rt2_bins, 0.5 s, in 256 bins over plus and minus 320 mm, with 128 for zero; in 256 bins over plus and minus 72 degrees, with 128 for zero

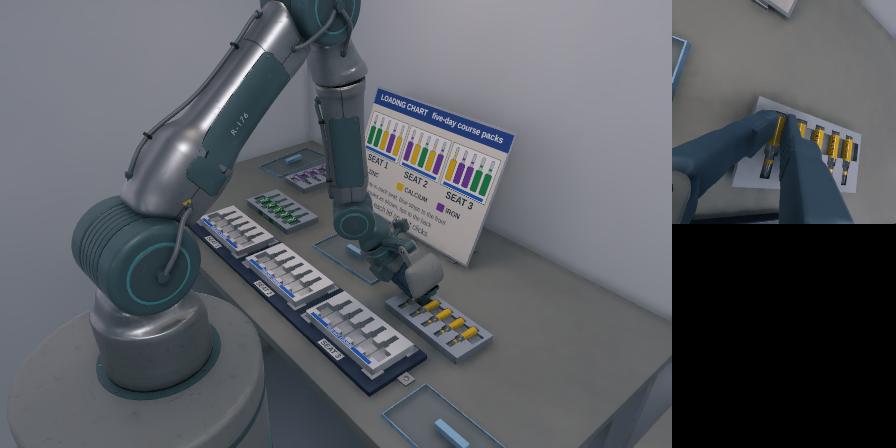R 540 -104 28, 46 -35 -81, -17 -94 31, 10. Base. Camera -200 -585 718, 61 60 -52, 70 -72 -1

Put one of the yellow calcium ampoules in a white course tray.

0 126 133 141 129 128 119 235 128 128 128
